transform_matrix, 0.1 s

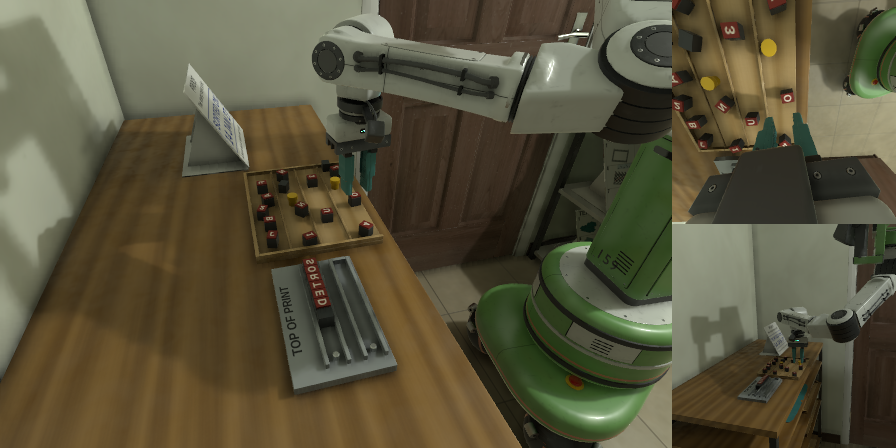R 720 59 69, 0 0 -100, -98 -20 0, 26. Base. Camera 863 634 412, -15 -79 -59, -98 18 0
matrix: 0.200 -0.980 0.004 0.720 -0.980 -0.200 0.002 0.059 -0.001 -0.004 -1.000 0.069; gripper: 0.026
base: 0.000 0.000 0.000

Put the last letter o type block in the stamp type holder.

matrix: 0.211 -0.978 -0.001 0.714 -0.978 -0.211 -0.004 0.043 0.004 0.002 -1.000 0.063
